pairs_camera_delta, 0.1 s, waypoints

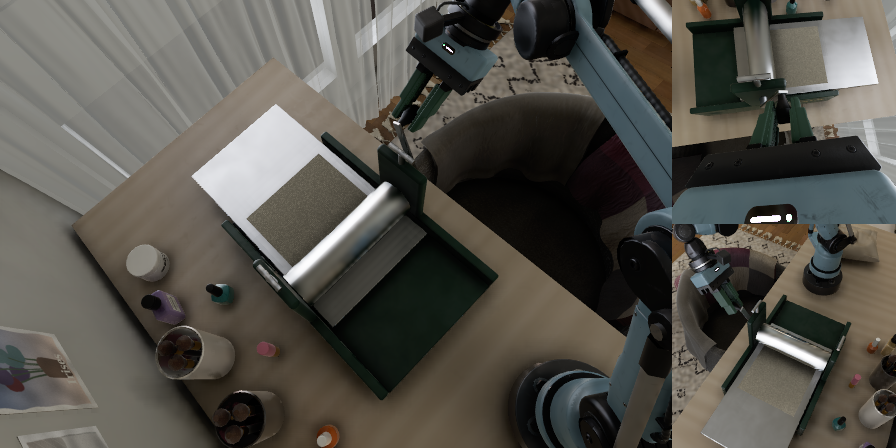R 105 -154 592, -42 62 66, -70 -68 20, 21. Camera 732, -14 -36 -92

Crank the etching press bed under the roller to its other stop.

position x=-16 y=-12 z=+20 rotation rx=+0.8 ry=-0.3 rz=+0.5 grip=-7
